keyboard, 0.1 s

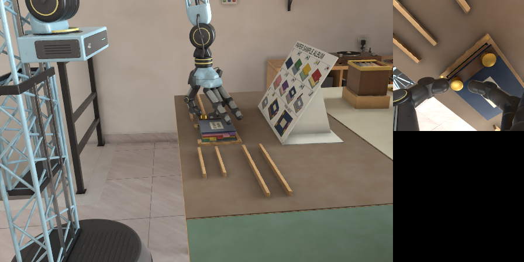R 16 404 1275, 0 100 -1, 76 0 -65, 32, tips 0 -29 158, 30 125 156, 0 27 160, -30 125 157. Camera 448, -1 34 94, 100 3 0

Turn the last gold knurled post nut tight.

> q13
